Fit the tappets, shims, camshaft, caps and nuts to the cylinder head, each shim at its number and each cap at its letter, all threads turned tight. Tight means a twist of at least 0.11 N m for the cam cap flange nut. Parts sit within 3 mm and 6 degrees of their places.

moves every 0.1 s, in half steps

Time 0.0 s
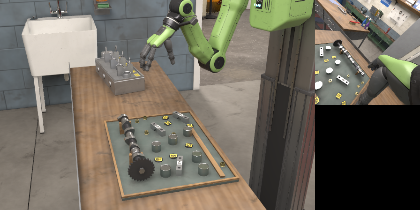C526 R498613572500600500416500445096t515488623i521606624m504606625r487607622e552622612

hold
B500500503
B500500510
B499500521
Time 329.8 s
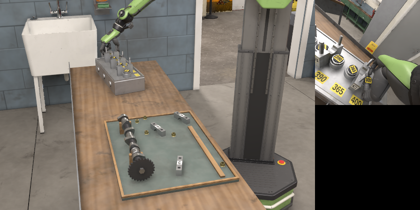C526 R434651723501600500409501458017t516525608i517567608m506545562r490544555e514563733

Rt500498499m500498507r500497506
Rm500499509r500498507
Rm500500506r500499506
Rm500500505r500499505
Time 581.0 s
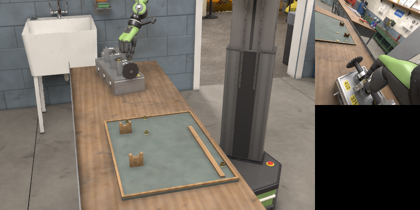C526 R463635669499600499440498420002t513535624i517558626m507545569r489542562e487528731

Rt504500500i499500500
Rt503497500i499503500
Rt502496500i499504500
Rt499496499i501503499
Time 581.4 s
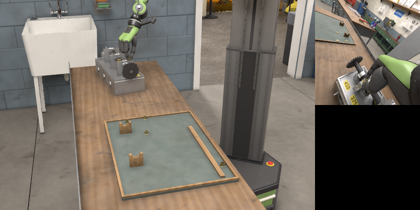C526 R463635669499600499440498420006t516532624i516561626m507545569r489542562e487528731

Rt493499500i505501500
Rt489502500i509498500
Rt488506500i510495500
Rt494507500i507494500
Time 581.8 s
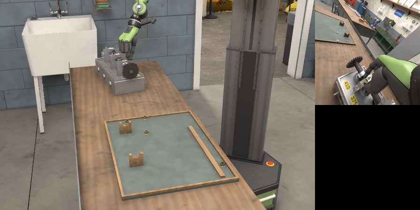C526 R463635669499600499439498420005t506532624i525560626m507545569r489542562e487528731

Rt500508500i501493499
Rt506508499i496491498
Rt508508499i495491498
Rt507505499i496495498
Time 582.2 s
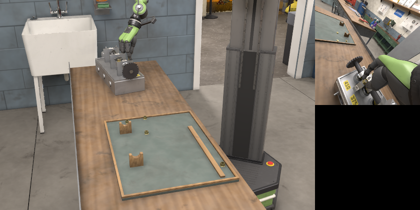C526 R463635669499600499440498420000t506539624i525554625m507545569r489542562e487528731

Rt507504499i497495498
Rt508504499i497495498
Rt508505498i496495497
Rt509506498
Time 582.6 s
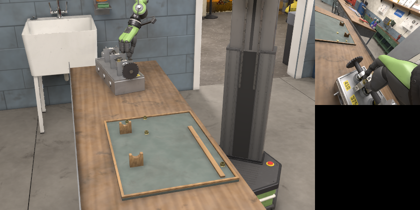C526 R463635669499600499440498420000t508537624i522555626m507545569r489542562e487528731

Ri496494497
Rt508507497i497493497
Rt508508497
hold
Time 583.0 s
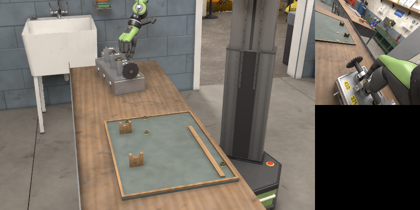C526 R463635669499600499440498420002t513535624i517558625m507545569r489542562e487528731

Rt503498500i499501500
Rt502495500i499504500
hold
Rt496497500i503502500
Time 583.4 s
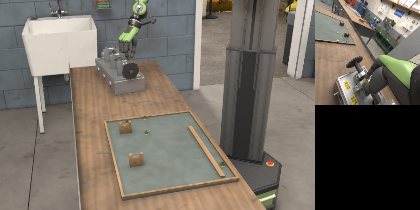C526 R463635669499600499440498420007t516531624i516561625m507545569r489542562e487528731

Rt491501500i508499500
Rt488505500i511496500
Rt491507500i509494500
Rt497507499i503493499
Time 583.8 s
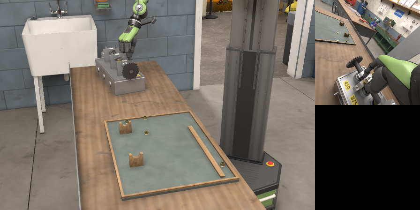C526 R463635669499600499439498420003t505534624i527559626m507545569r489542562e487528731

Rt503508499i497492498
Rt507509499i495491498
Rt508505500i496494499
hold
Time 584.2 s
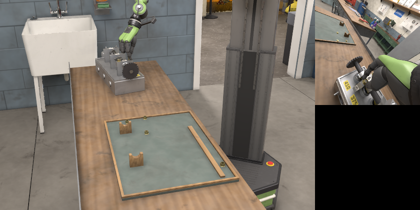C526 R463635669499600499440498420000t506539624i525553625m507545569r489542562e487528731

Rt508504499i497495498
Ri496495497
Rt509505498i496495497
Ri496494497
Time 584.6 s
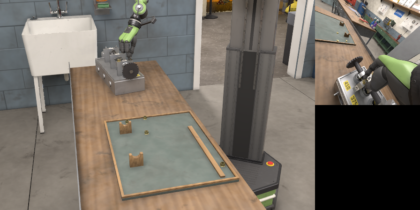C526 R464635669499600499440498420000t509536624i521556626m507545569r489542562e487528731

Rt509507497i497493497
Ri497493497
Rt507508497
Rt504499500i498500500
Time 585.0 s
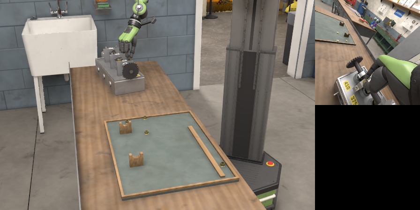C526 R463635669499600499440498420002t514535624i517558626m507545569r489542562e487528731

Rt503497500i499503500
Rt502495500i499504500
Rt498497500i502503500
Rt492499500i506500500
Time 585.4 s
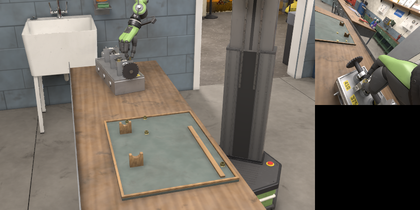C526 R463635669499600499439498420008t516531624i516562626m507545569r489542562e487528731

Rt488503500i510497500
Rt489506500i510495500
Rt495507500i506494499
Rt502508499i500493498
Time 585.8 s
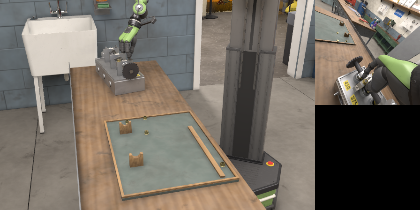C526 R463635669499600499439498420001t504535624i527557626m507545569r489542562e487528731

Rt506509499i495491498
Rt507508499i495491498
Rt507505500i496495499
Rt507504499
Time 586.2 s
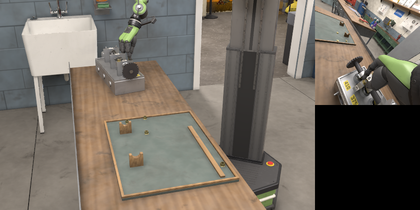C526 R464635669499600499440498420000t506539624i524554626m507545569r489542562e487528731

Rt509504499i497495498
Rt509505498i497495497
Rt509506498i496495497
Rt509507497i496494497
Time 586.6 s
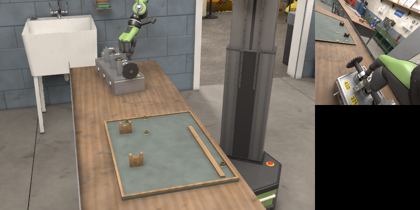C526 R463635669499600499440498420000t510536624i521556626m507545569r489542562e487528731

Ri496493497
Rt508508497
hold
Rt503498500i499502500
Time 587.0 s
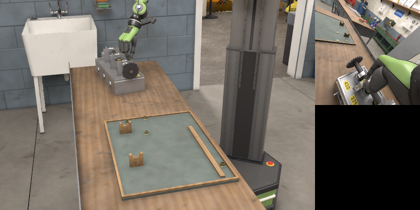C526 R463635669499600499440498420002t515535624i516558625m507545569r489542562e487528731

Rt501495500i499504500
Rt499495500i500504500
Rt495498500i505502500
Rt490502500i509498500
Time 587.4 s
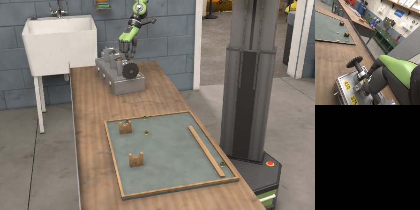C526 R463635669499600499439498420008t516530624i516562625m507545569r489542562e487528731

Rt488505500i511495500
Rt492506500i508494500
Rt499507499i502493499
Rt505509499i497492498
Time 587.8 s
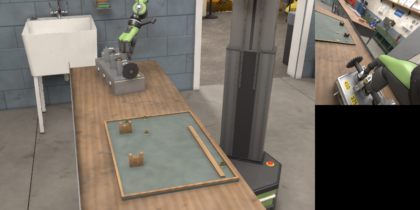C526 R463635669499600499439498420000t504536624i528556625m507545569r489542562e487528731

Rt508509499i495491498
Rt507505500i496494499
Rt507504499i497495498
Rt507504499i496495498
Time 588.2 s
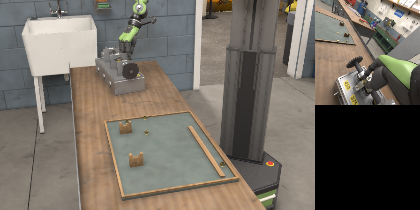C526 R464635669499600499440498420000t507538624i524554626m507545569r489542562e487528731

Rt508505498i496495497
Rt509505498i496495497
Ri496494497
Rt509507497
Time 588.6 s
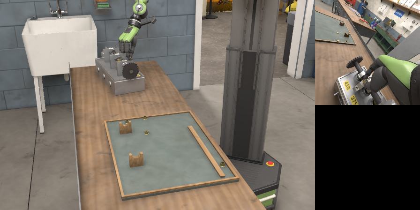C526 R464635669499600499440498420000t510536624i520557626m507545569r489542562e487528731

Ri498492497
Rt507508497i499492497
Rt503499500i498501500
Rt502496500i498504500
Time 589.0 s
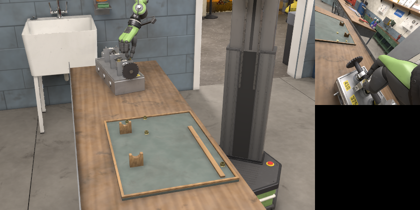C526 R463635669499600499440498420003t515534624i516559626m507545569r489542562e487528731

Rt501495500
Rt497497500i503502499
Rt492500500i508500500
Rt489504500i511497500
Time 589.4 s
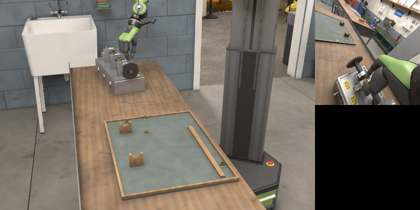C526 R463635669499600499439498420008t513530624i519561625m507545569r489542562e487528731

Rt490506500i510495500
Rt496507500i504493499
Rt502508499i498492498
Rt507509499i495491498
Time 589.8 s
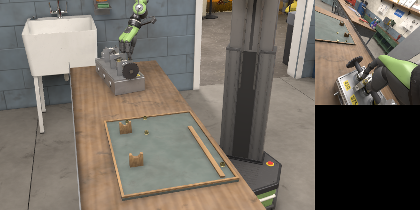C526 R463635669499600499439498420000t505538624i527554625m507545569r489542562e487528731

Rt508506500
Ri497495499
Rt508504499i497495498
Ri496495498
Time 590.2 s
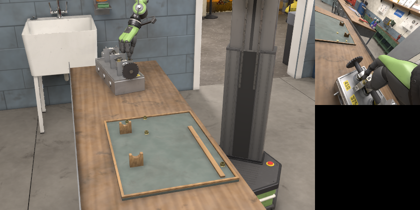C526 R463635669499600499440498420000t507538624i524554626m507545569r489542562e487528731

Rt509505498
Ri496494497
Rt509507497i496494497
Ri496493497
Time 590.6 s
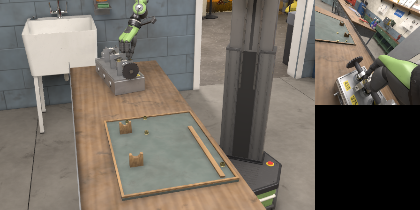C526 R463635669499600499440498420001t511535624i519557626m507545569r489542562e487528731

Rt508508497
Rt504500500i498500500
Rt503497500i499502500
Rt502495500i500504500
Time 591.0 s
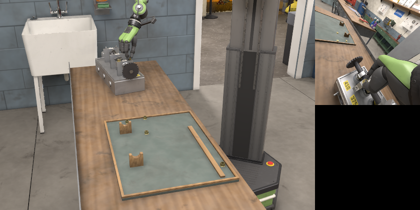C526 R463635669499600499440498420004t515534624i516559626m507545569r489542562e487528731

Rt499496499i501503499
Rt494499500i506501500
Rt489503500i509498500
Rt488506500i510495500
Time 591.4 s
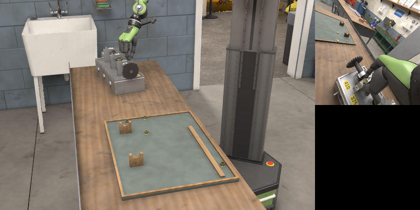C526 R463635669499600499439498420008t511531624i521561626m507545569r489542562e487528731

Rt493507500i507494500
Rt500507500i501493499
Rt506508499i497491498
Rt508508498i495491497
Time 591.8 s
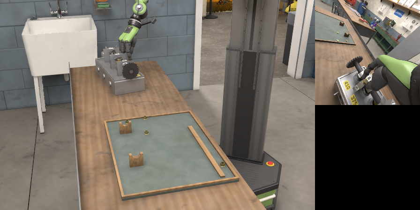C526 R463635669499600499439498420000t506538624i526554625m507545569r489542562e487528731

Rt507505499i496495498
Rt507504499
Rt508504499i497495498
Ri496495498
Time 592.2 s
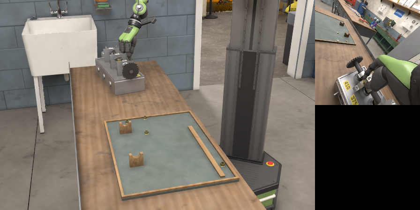C526 R464635669499600499440498420000t507538624i523555625m507545569r489542562e487528731

Rt509505498
Rt509506498i496494497
Ri497493497
Rt508508498i497492497
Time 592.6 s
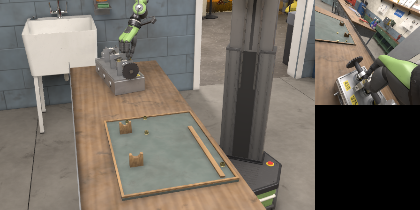C526 R463635669499600499440498420001t512535624i519557626m507545569r489542562e487528731

hold
Rt503498500i498501500
Rt502495500i499504500
hold
